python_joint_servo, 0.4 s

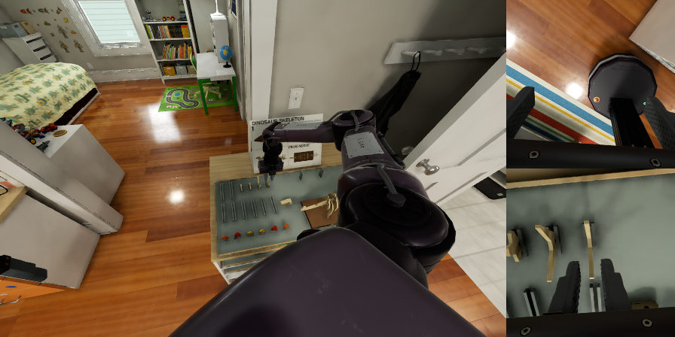R joints 73 62 -103 71 -61 1 130, 476 -461 907, 0 0 -100, -49 -87 0, 20. L joints 147 53 -135 117 -80 29 144, 420 276 1220, 0 0 -100, 0 -100 0, 110. Torso joints 878. Base. Head -40 48. Camera 116 -52 1587, 51 -43 -75, -64 -77 0
right.servo_j([1.278, 1.078, -1.792, 1.233, -1.068, 0.023, 2.262])
right.gripper.move(0.020)
left.servo_j([2.559, 0.931, -2.355, 2.049, -1.392, 0.501, 2.511])
left.gripper.move(0.110)
torso.move(0.878)
base.move(0.000, 0.000, 0.000)
head.move(-0.697, 0.839)

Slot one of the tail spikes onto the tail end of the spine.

right.servo_j([1.215, 1.032, -1.795, 1.168, -1.007, 0.031, 2.252])
head.move(-0.696, 0.839)
